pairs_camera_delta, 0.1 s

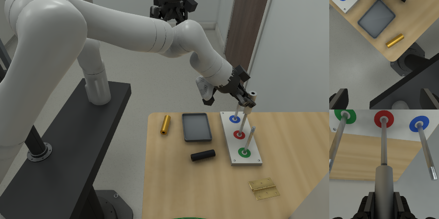R 257 -33 765, 70 44 57, -15 -69 71, 24. L 15 -241 787, 0 82 57, -70 41 -58, 85. Camera 703, 0 -72 -70

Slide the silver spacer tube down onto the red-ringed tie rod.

R: position x=+0 y=+17 z=+17 rotation rx=-0.1 ry=+0.0 rz=+0.0 grip=-24 | L: position x=+0 y=+0 z=+0
